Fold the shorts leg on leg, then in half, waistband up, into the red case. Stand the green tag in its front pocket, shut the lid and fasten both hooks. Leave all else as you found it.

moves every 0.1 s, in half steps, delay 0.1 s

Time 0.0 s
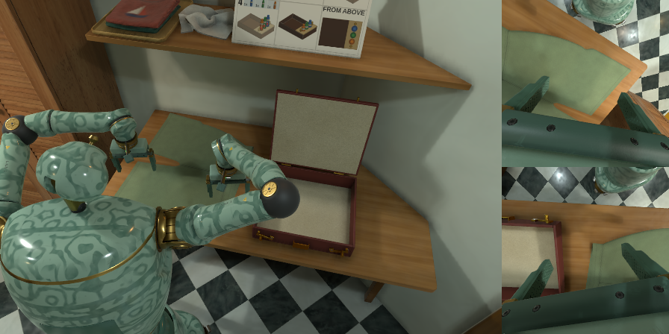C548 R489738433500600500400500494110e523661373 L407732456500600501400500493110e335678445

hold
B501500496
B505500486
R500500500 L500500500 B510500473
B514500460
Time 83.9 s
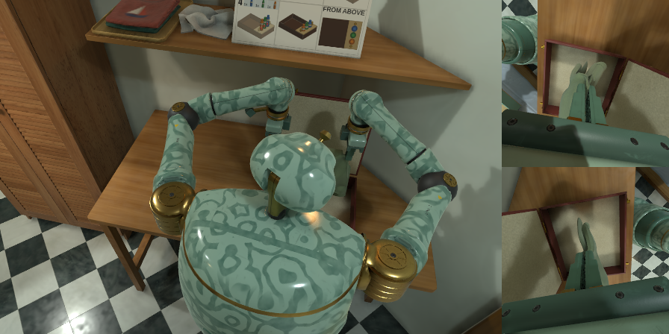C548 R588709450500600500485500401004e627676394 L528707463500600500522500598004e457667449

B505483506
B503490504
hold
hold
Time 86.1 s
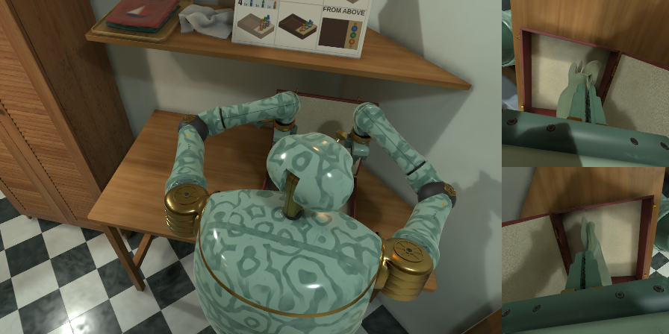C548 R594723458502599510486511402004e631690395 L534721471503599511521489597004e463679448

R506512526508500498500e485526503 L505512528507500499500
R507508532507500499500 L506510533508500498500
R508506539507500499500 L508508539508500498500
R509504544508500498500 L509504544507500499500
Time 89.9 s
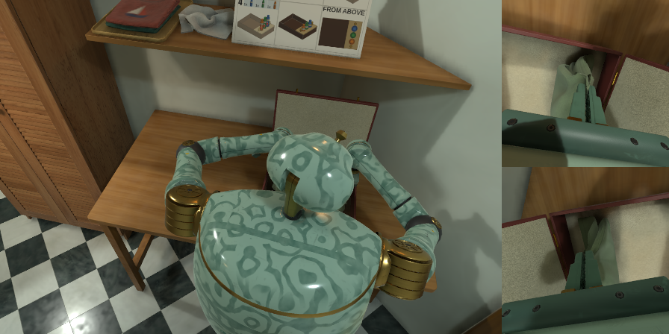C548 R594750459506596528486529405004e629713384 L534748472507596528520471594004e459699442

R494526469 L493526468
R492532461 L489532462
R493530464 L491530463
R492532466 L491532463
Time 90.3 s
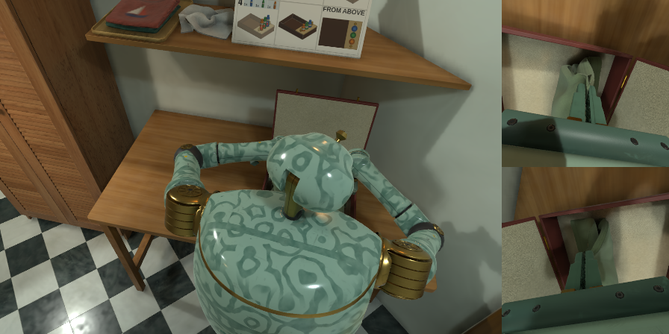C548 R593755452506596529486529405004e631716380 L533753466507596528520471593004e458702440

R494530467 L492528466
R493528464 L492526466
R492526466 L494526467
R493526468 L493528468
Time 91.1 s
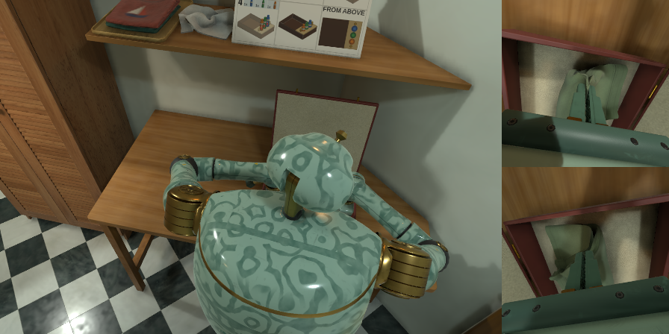C548 R589768438507596528486528405004e633723368 L530766451506596528520471594004e454710435

R493522471 L493522471
R493522471497500501500 L493522471497500501500
R495522472 L493522471
R494522474497500501500 L493520471
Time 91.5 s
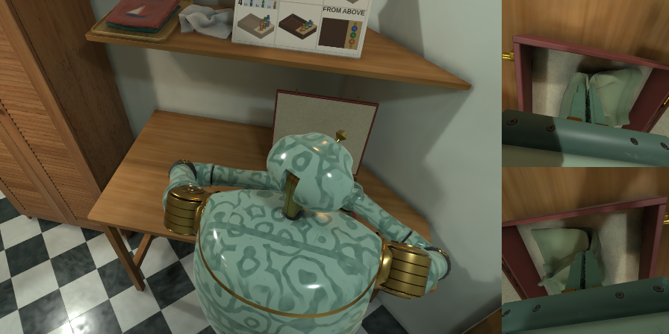C548 R588773432506596526486527405004e634724365 L529771445506596526521473594004e453713434

R494522474 L493520471497500501500
R494520474498500499500 L494518474
R494518474498500499500 L494520474497500501500
R494516474497500501500 L494518474
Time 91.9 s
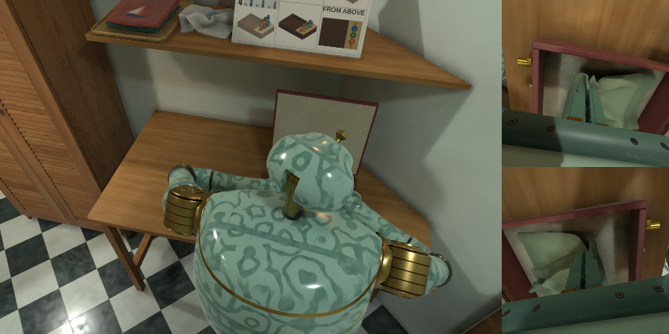C548 R587778426506597525486525404004e634726360 L527776439506597525521475594004e452716431

R495516476 L492516477499500502500
R497510485 L494510485499500502500
hold
hold
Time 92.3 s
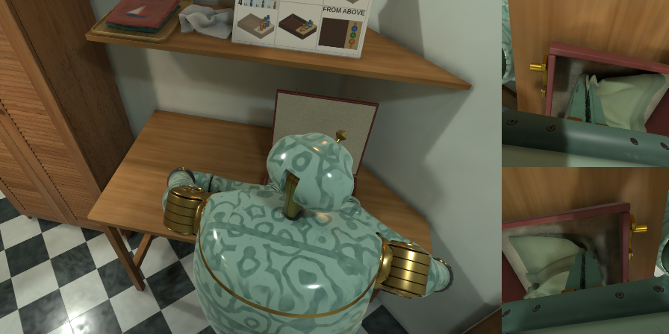C548 R586780423505597524486524404004e634727358 L526778436505597524521476595004e451717430

hold
hold
R500500500500500500510 L498498499500500500510
R500500500500500500508 L498498499500500500508
hold
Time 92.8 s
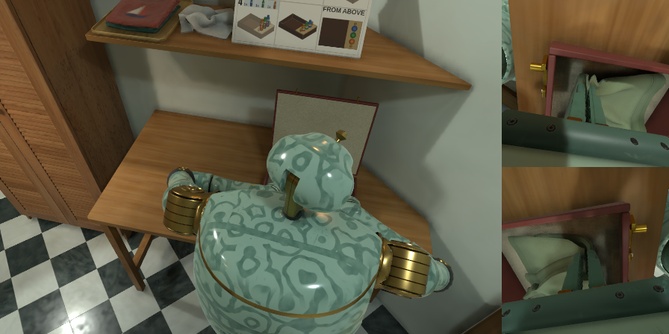C548 R586780423505597523486524404014e634727358 L526778436505597524521476595012e451717430

hold
R500498500500500500512 L501500498500500500512
hold
hold
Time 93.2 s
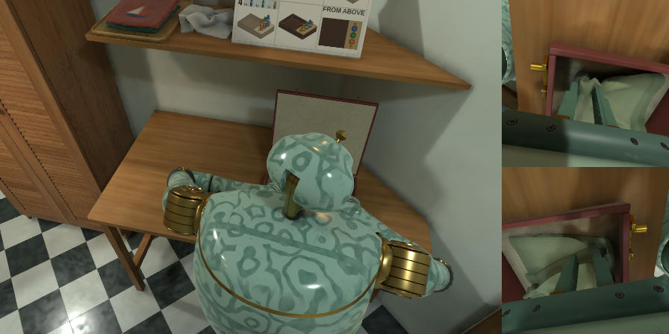C548 R586780423505597523486524404024e634727358 L526778436505597524521476595024e451717430

L500498500
hold
R499492497 L500492500
R499484497497500501504 L498484499497500501504
R499472497 L498470499
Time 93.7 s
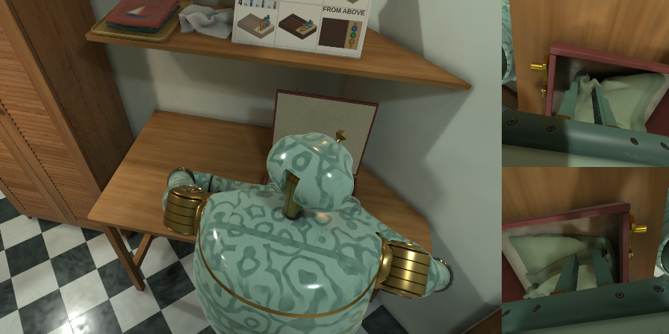C548 R586780423505597523486524404024e634727358 L526778436505597524521476595024e451717430

R498462499497500501500 L501462498497500501500
R501454498497500501500 L501456498496500503500
R499454497497500501505 L499456497496500503504
R499456497496500500500 L499456497497500501500
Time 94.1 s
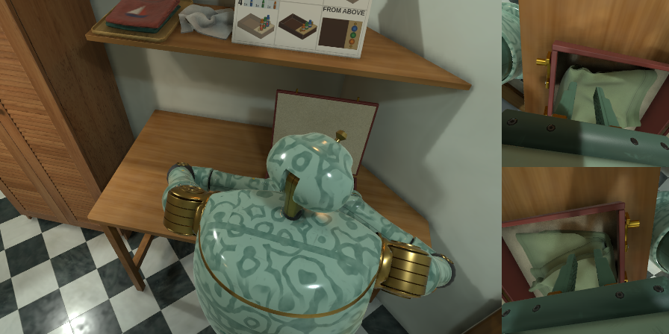C548 R586771422504598521485522403033e636723361 L526769436504598521521478595032e452712433

R500460496 L497458498497500501503
R503460495 L496458500497500501500
R505458496497500501505e509484512 L494458499497500501500
R507458495 L492458498
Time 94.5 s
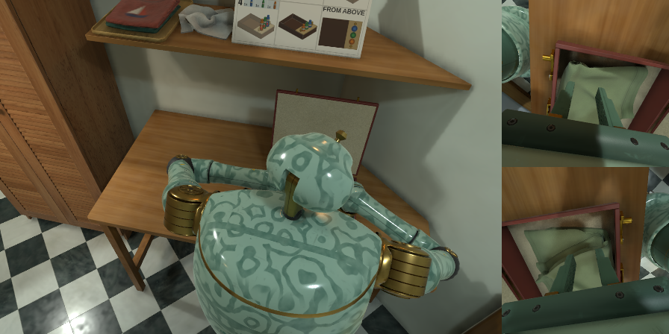C548 R586763422504598520486520403033e638720364 L526761435504598520521480596035e452708436

R508456493497500501500 L490458497497500501505
R508456493497500501500 L490456497
R508458493 L489456499497500501500
R506472494498500499500 L494470499
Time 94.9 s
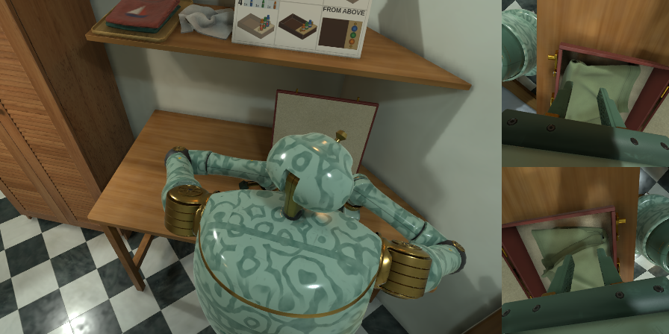C548 R588753421504598518485518403038e641715366 L524751435504598518522481596040e450702439

R502488497498500499503 L497490498
R500498500
hold
hold
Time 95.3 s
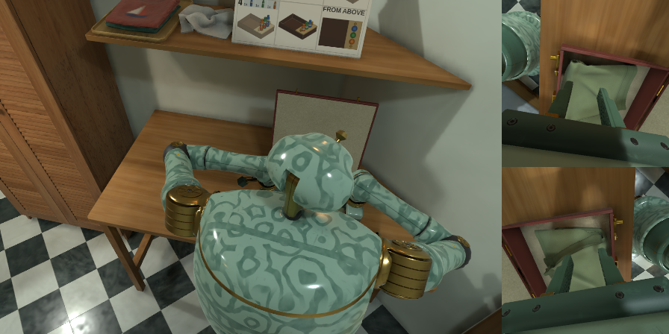C548 R589750420504598517485518403041e643712368 L523748434504598517521482596040e450699440

L500498500
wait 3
B500501498
B498505492
B496511483
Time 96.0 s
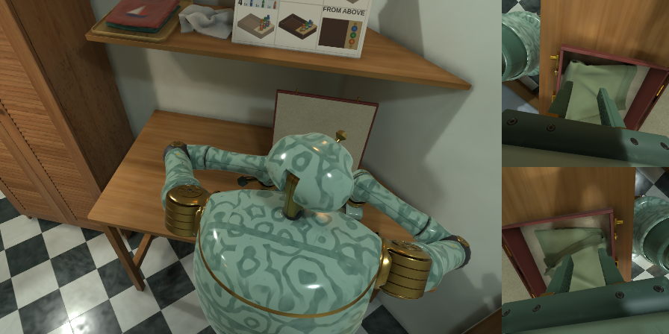C548 R589750420504598517485518403041e642712368 L523748435504598517522483596040e450699440

B494517472
B491523462
B489528454
B488533446
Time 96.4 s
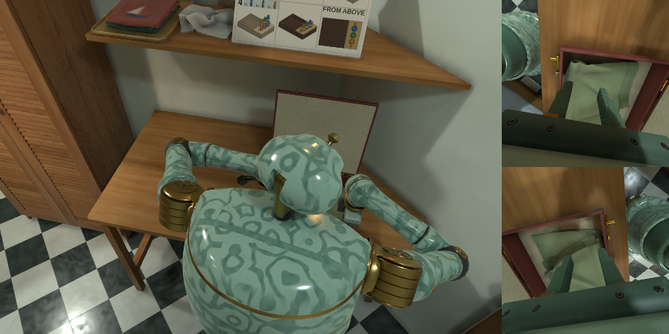C548 R587750413506598517476517405041e634712353 L523748434506598516531483594040e451699448

B487538439
B486541433
B485544428
B485547425
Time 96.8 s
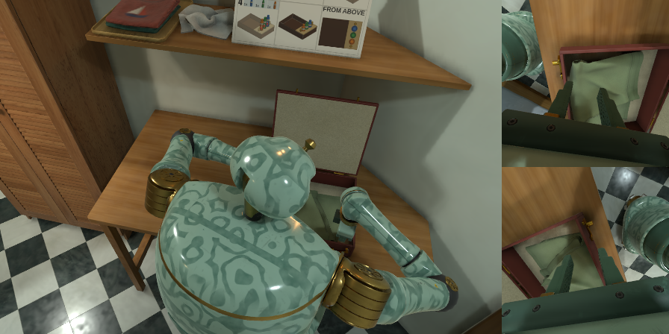C548 R583750401508598516461518410041e621712337 L523748433508598515546483587040e454699457

B485548423
B484549421
B484549421
B484547424
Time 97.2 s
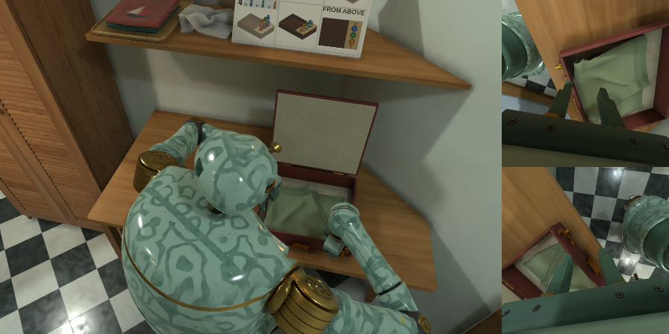C548 R573750387512598513441518421041e596712315 L522748431512598513565483574040e461699471

B485545428
B486543432
B487539438
L500500500 B488534445
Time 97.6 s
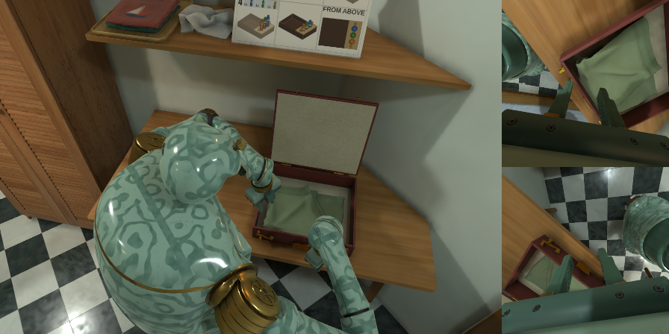C548 R561750375514598510425518436041e567712301 L521748430514598510579483558040e470699482

B489529452
B491524461
B493518470
B495512480
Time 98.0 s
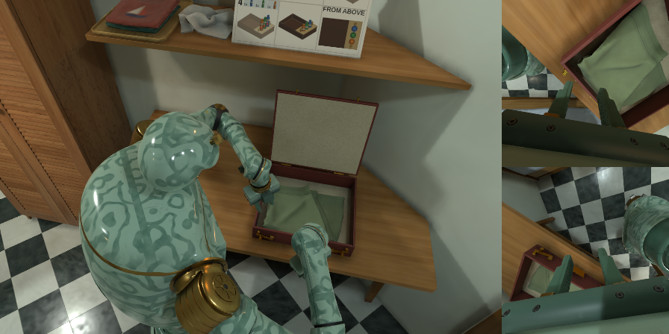C548 R552750369516598508416518448041e547712294 L521748429516598508587482546040e477699488

B498506490
hold
hold
hold
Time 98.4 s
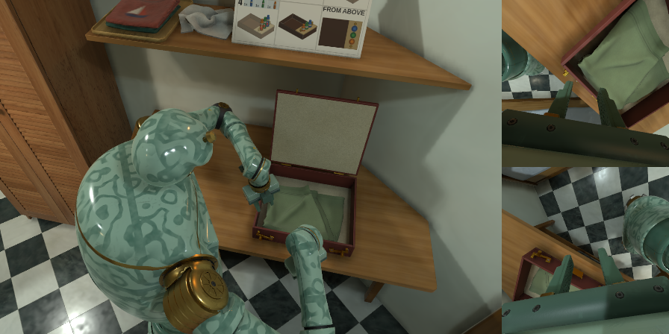C548 R550750368516598507414518451041e542712293 L521748429516598507589483542040e480699490

hold
R498502499e505494498 L498502499
R500514500e520482493 L500514500e512488507
R500530500e532480493 L500530500e521484512
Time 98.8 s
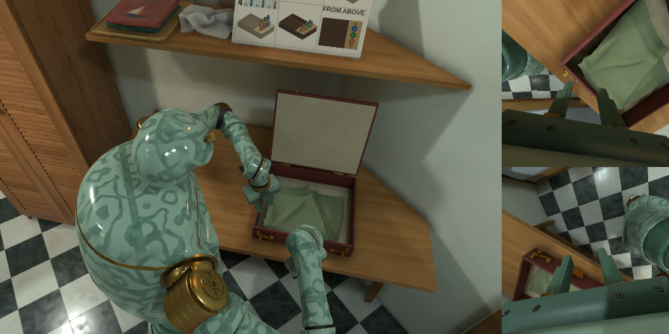C548 R550750368516598507414518451041e542712293 L520748429516598507589483543040e480699490

R500544500e533492494 L502544501e524494511
R500550500e527504497 L500548500499500502500e523506508
R498548499e524508498 L500546500e521510507
R498538499e525508500 L498538499e519508506
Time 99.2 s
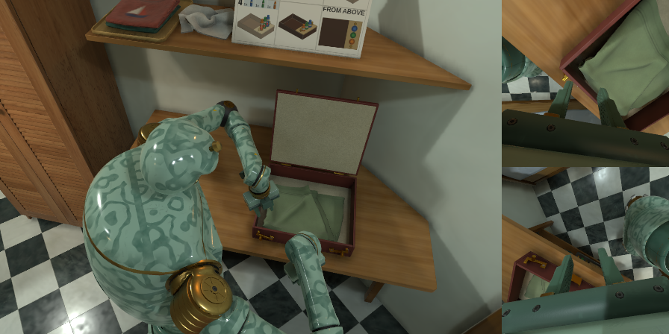C548 R550760368516598507414518451041e549710292 L521757429515599507589483543040e484698492

R498524499e524504502 L498524499e522500506
Re517492503 Le515486502
R498498499
L497498501501500498500
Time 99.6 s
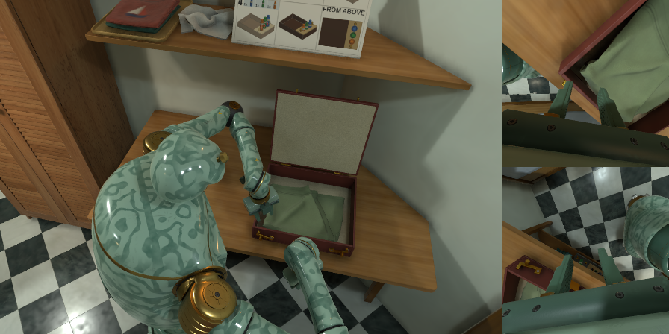C548 R550765368516598507414518451041e554711292 L521763429515599507589483542040e489698492

hold
hold
L483492522498494499500
L466484545497490498500
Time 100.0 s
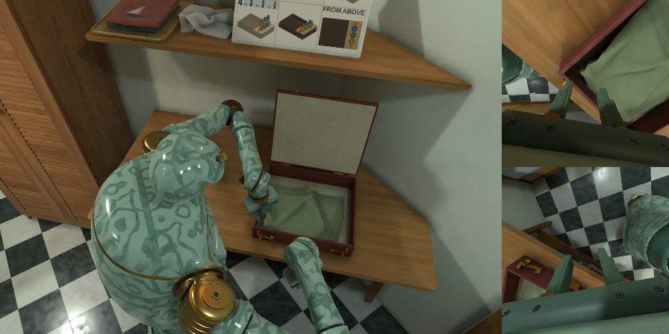C548 R550765368516598508414518451041e554710292 L520763429516598508589482543040e486697494

L460480555495488497500
L464482556495488497500
L466484557497488498500
R500500500 L468484557497488498500
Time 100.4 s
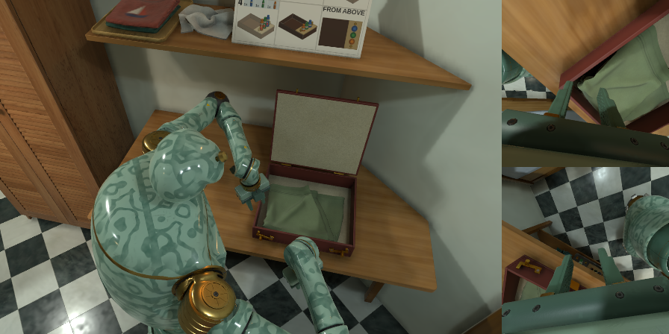C548 R550765368516598508414518451041e553710292 L513759440518598506584482550040e474695502

L469486558497488496500
L473488560497488498500
L477490561497488498500
L480490560497488498500
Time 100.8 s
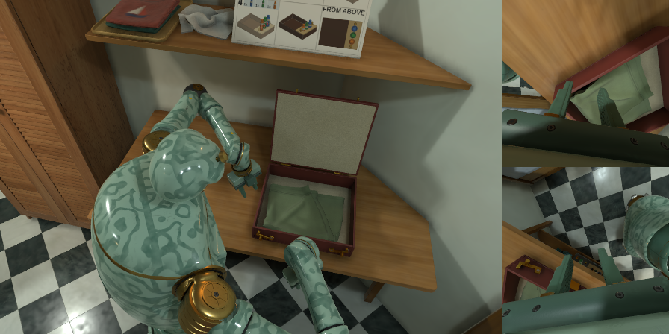C548 R550765368516598508414518451041e554710292 L507756453519598504579482558040e454692509

L481490558497488496500
L484492562496488495500
L487496564492488493500
L493496565490488490500
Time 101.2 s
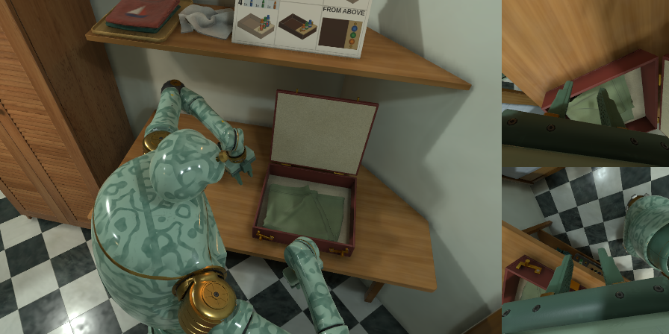C548 R550765368516598508414518451041e554710292 L503754466522598503573482566040e435690510

L496496569489486487500
L496496571489486487497
L497496574489486487500
L499496575488486489500
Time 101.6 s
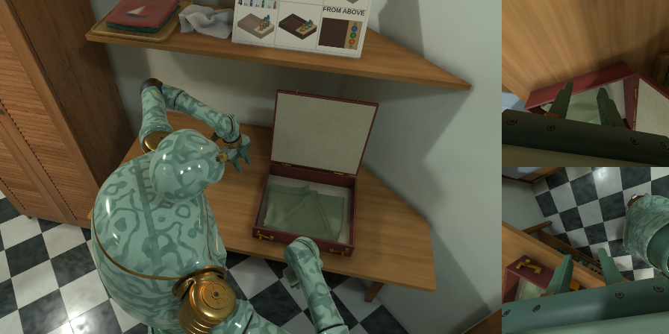C548 R550765368516598508414518451041e554710292 L502753483531595497564482575037e415686506

L500496578488488489500
L500496578491488488500
L502496577491486488500
L505496572489486487500
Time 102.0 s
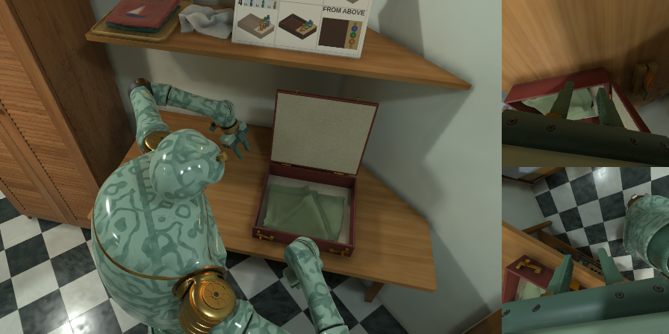C548 R550765368516598508414518451041e554710292 L502753500540591492555483582037e409685503

L507496568489486487500
L507498566488486489500
L508498559488488489500
L510498556491488488500
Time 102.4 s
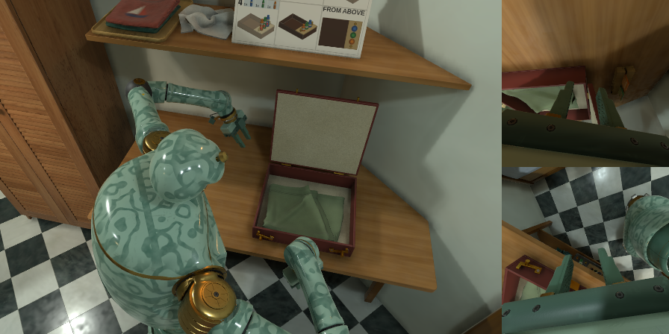C548 R550765368516598508414518451041e554710292 L503752515549587488545487588037e409685504

L515498550492488489500
L519500548492490491497
L523502545492492493500
L528502543492492493500
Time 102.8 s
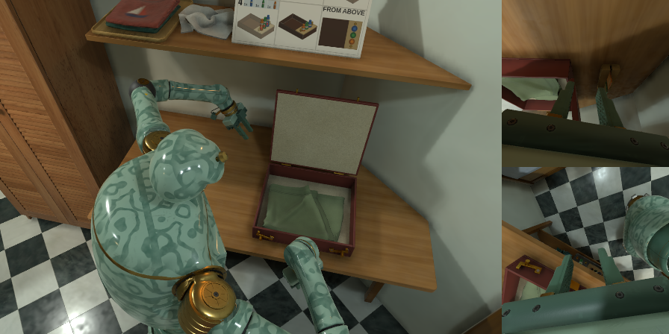C548 R550765368516598508414518451041e554710292 L506752525555582487538490592034e412686505

L532504541493492492500
L535506540493492492500
L537506537493492492500
L540506532492490493500
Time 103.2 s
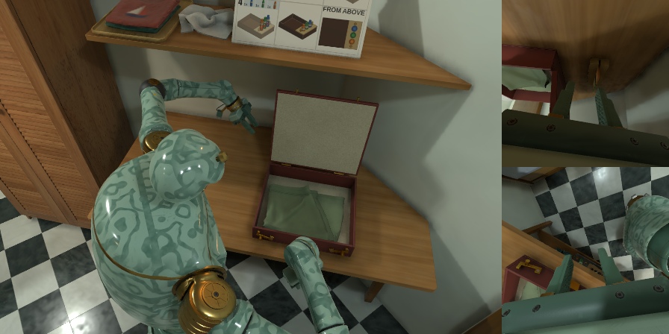C548 R550765368516598508414518451041e554710292 L513753534561578485532494595034e420688507

L541506525492490493500
L540508518493492492497e542506507
L537508512493492492497
L537506507495492493500
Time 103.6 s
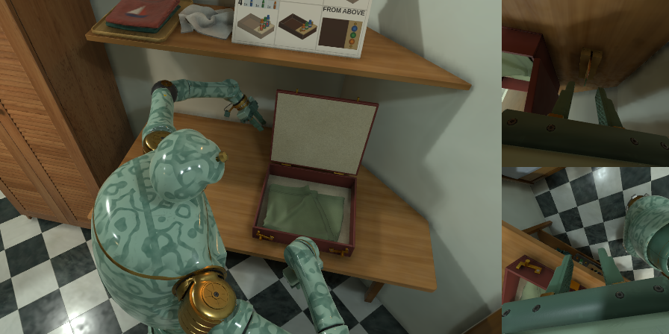C548 R550765368516598508414518451041e554710292 L522755540566574484526498597031e430690509

L535510499496494495500
L535510495
L538510494
L542510491502500501500e537516500
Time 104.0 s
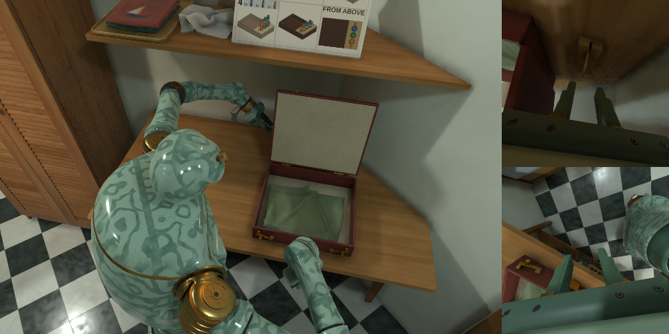C548 R550765368516598508414518451041e554710292 L530757540569571484522501598031e437692510

L544512491e536524497
L547516490e540526495
L550516489e542526494
L547514490e541524493
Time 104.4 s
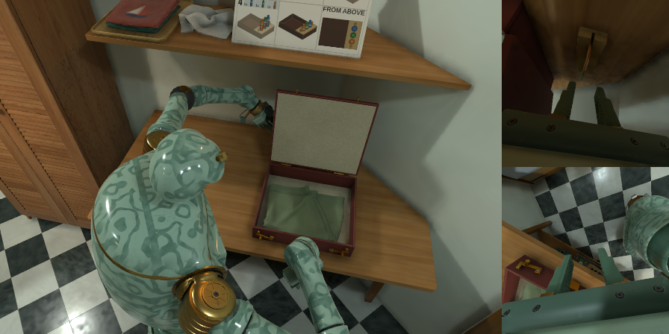C548 R550765368516598508414518451041e554710292 L542760538569571484522501597031e448698509

L527508492
hold
L500498500
hold
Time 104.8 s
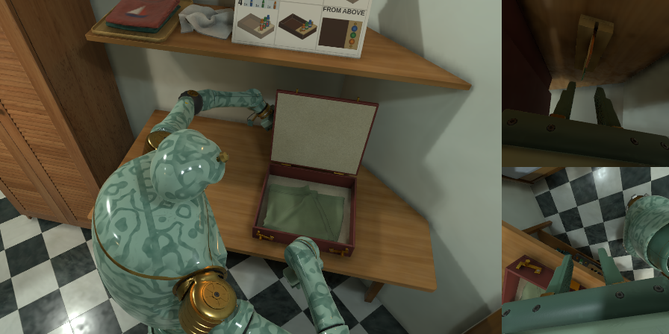C548 R550765368516598508414518451041e554710292 L546762537569571484522501598031e451700508

hold
L512508495500500500497
L526514491
L533518491
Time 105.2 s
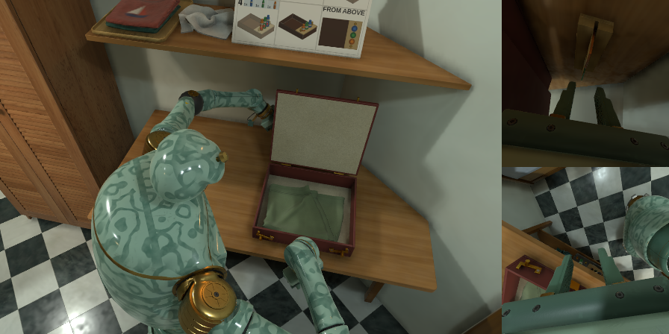C548 R550765368516598508414518451041e554710292 L548763537569571484522501598028e452700508

L532518493
L530518492
L530518492e534526485
L532518493501500498497
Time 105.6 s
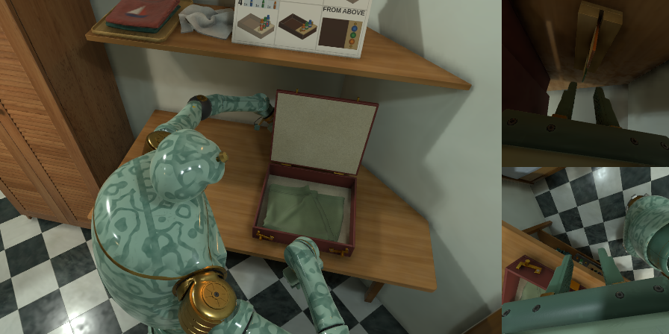C548 R550765368516598507414518451041e554710292 L555767535569571484522501597028e460704505

L530518492
L517510494
hold
hold
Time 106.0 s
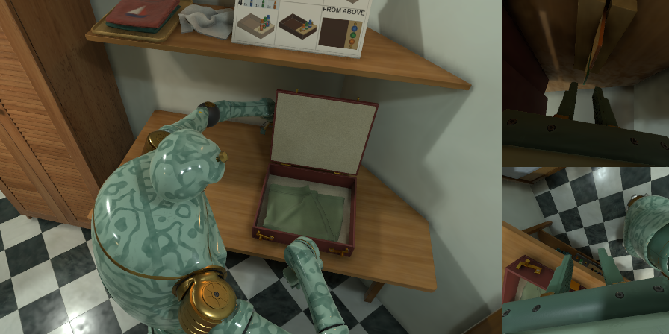C548 R550765368516598507414518451041e554710292 L561770533569571484522501597025e466708502

hold
L500500500
hold
hold
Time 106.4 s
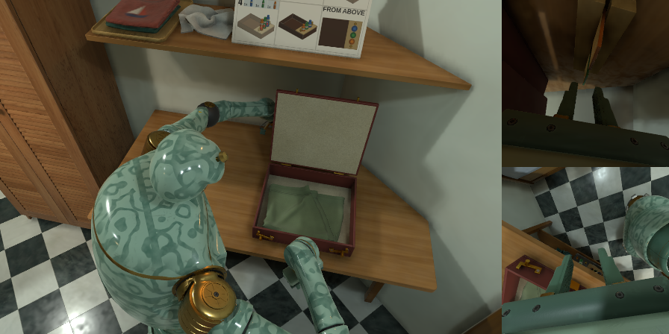C548 R550765368516598508414518451041e554710292 L561771533569571484522500597025e466708502

hold
R500502500 L500496500
R500508500e506500501 Le494500506
R498518499e511504501 Le489504512
R498526499499500502500e512514502 L500498500e484510516
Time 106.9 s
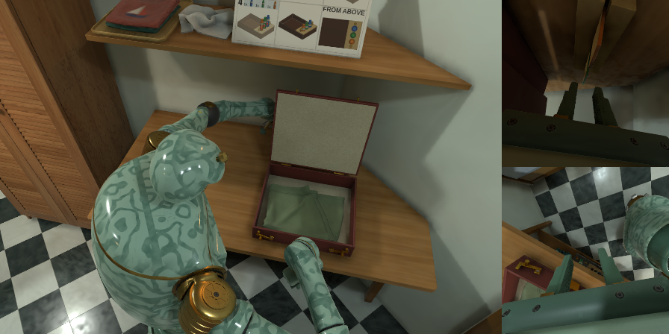C548 R550767368516598508414518451041e555711292 L560770533569571484522500597025e465709503

R500530500e512520502 Le484512516
R500534500e514524503 Le483514518
R500534500e514528503 Le486514517
R500532500e512528502 Le487514515
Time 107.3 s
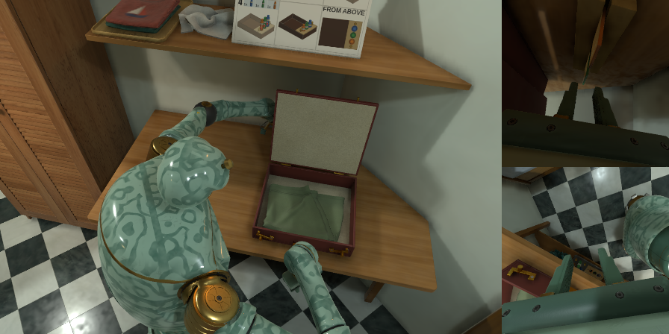C548 R550773368515599507414517451041e557714293 L561770533569571484522500598025e463711506

R498528499e512524502 L498500499e490514513
R498522499e511516501 Le492514509
R498514499e508508502 L500500500
Re504500500
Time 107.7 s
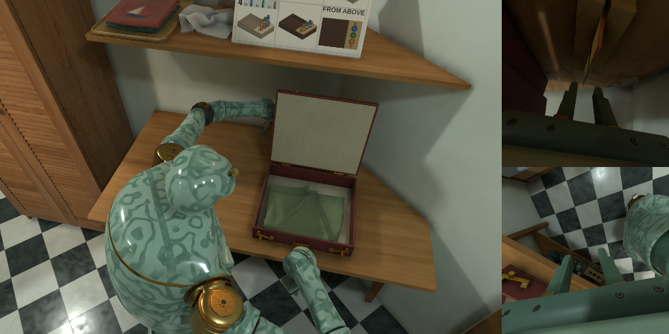C548 R550779368515599507414517451041e559720294 L561771533569571484522500598025e460714509

hold
hold
hold
hold
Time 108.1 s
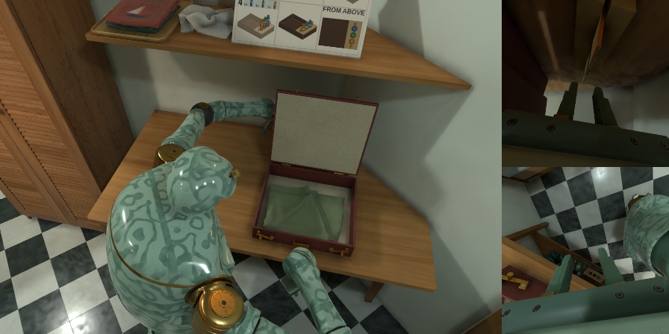C548 R550780368516599507414517451041e560720294 L561770533569571484522500597025e460714509

L509506496
L520514493500500500497
L525518493
L524520495
